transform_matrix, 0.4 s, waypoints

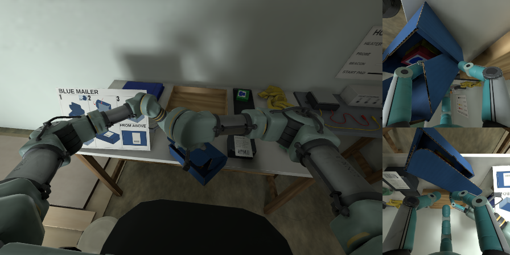R 460 48 217, 50 -1 -87, 43 87 24, 26, tips 0 -21 147, 18 10 147, -18 10 147. L 582 100 107, 15 -56 -82, 74 61 -28, 50, tips 0 35 145, 28 -16 145, -28 -16 145. Base. Head 6 48. Camera 105 11 690, 66 7 -75, 11 -99 0
right matrix: -0.750 0.435 0.499 0.460 0.499 0.867 -0.005 0.048 -0.435 0.245 -0.867 0.217; gripper: 0.026; thumb: 0.000 -0.021 0.147; index: 0.018 0.010 0.147; middle: -0.018 0.010 0.147
left matrix: -0.658 0.739 0.146 0.582 0.562 0.611 -0.557 0.100 -0.501 -0.284 -0.818 0.107; gripper: 0.050; thumb: 0.000 0.035 0.145; index: 0.028 -0.016 0.145; middle: -0.028 -0.016 0.145
base: 0.000 0.000 0.000
head: 0.109 0.838

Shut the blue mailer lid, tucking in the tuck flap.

right matrix: -0.747 0.436 0.503 0.460 0.503 0.865 -0.003 0.047 -0.436 0.250 -0.865 0.217; gripper: 0.027; index: 0.018 0.011 0.147; middle: -0.018 0.011 0.147
left matrix: -0.795 0.524 0.307 0.575 0.339 0.803 -0.491 0.087 -0.504 -0.286 -0.815 0.108; gripper: 0.062; thumb: 0.000 0.037 0.147; index: 0.038 -0.022 0.148; middle: -0.037 -0.022 0.148
head: 0.107 0.838
